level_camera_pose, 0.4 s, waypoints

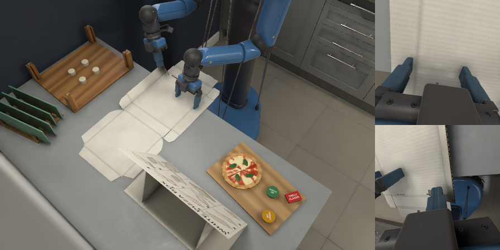R -136 1031 1032, 16 92 -35, -73 35 59, 0. L -15 1092 875, -12 98 -14, -76 0 65, 94. Base. Camera 1109, -1 83 56, 100 1 0
R466758508516592465427535559000 L496773469488598486424500565094 B500500500

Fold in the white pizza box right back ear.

R441757498516593466427534559000 L497775469489599487424500565094
